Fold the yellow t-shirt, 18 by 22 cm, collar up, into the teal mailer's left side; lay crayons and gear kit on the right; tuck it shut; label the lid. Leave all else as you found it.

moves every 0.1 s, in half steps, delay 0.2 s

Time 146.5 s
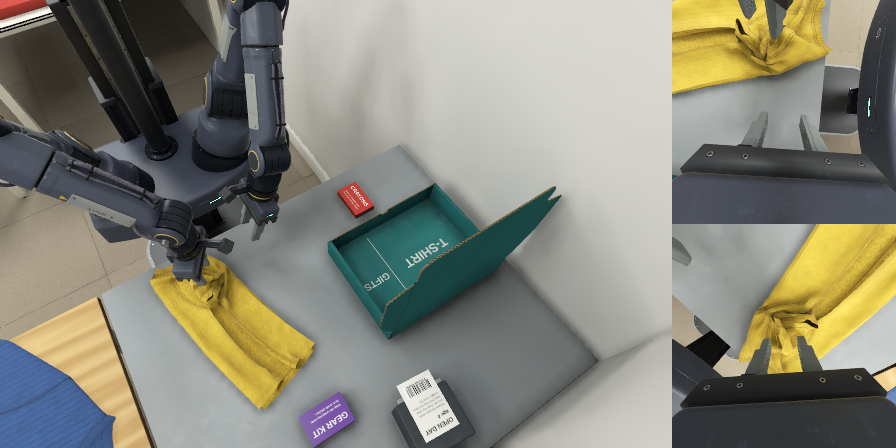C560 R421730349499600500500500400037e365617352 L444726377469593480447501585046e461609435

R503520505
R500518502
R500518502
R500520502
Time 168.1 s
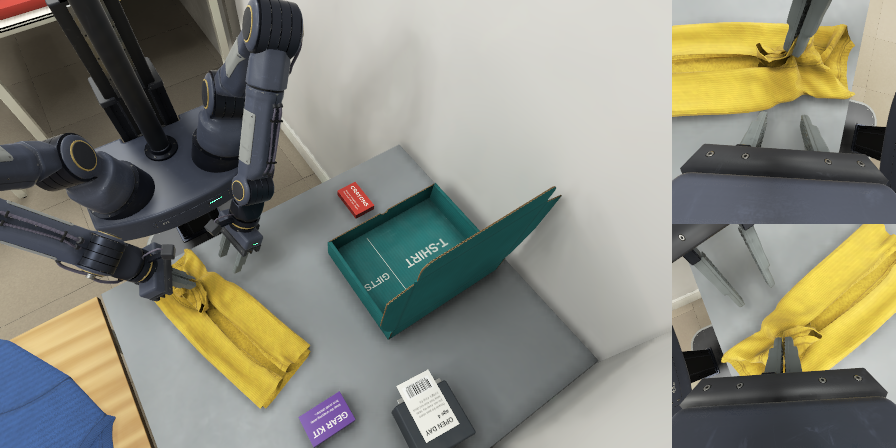C560 R414731344545589511524500403003e332625341 L433734360465588468433501574048e467617419

R515490521495500515500 L533468522508500491500
R518498524495500517500 L532476514507500493507
R522502526495498519500 L531478510507500493500
R522502526495498519500 L531476510505500493506
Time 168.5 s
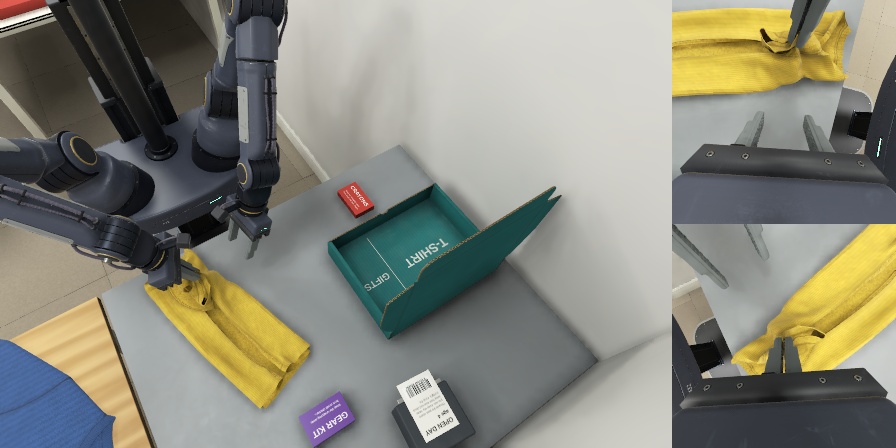C560 R417728348534594509524500403003e339620345 L440727366471592473433500574057e460610429

R522500526495500517500 L528476511505500493500
R520500524495500515500 L529478509505500493504e483492513
R518506522495500515500 L522484504505500495500e489496504
R515512519498500514500 L512492500502500498503e498500500
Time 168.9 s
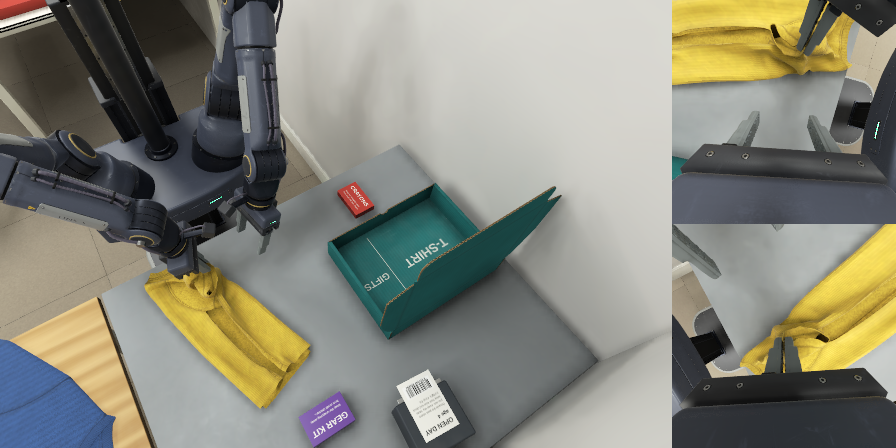C560 R422729353521598505524500403003e352619346 L447722368475594477433500574070e458608433

R513514517498500512500 L510496500
R513514517496500511500 L508496499500500500503
R513514517496500511500 L508496499
R511516516498500510500 L508496499
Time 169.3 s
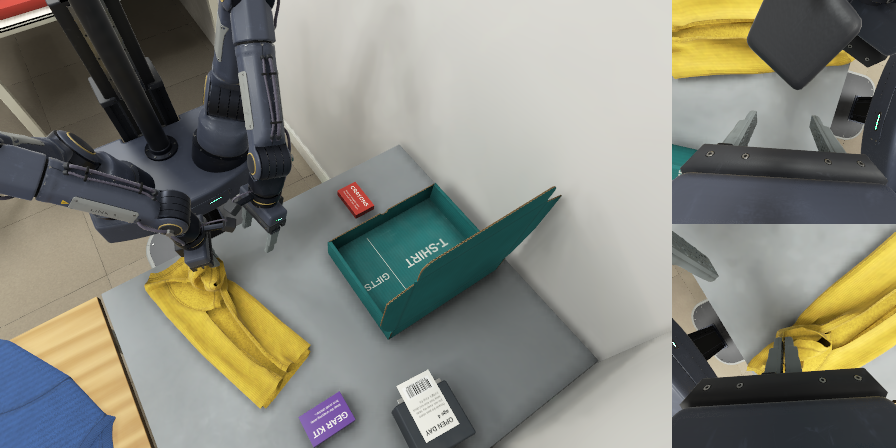C560 R426731357510599503524500403003e362620347 L451719368477595480433500574077e457608434

R505518507499500508500e528516493 L506496499
R496520499499500506500e518516489
R491520494499500504500
R491520494499500504500
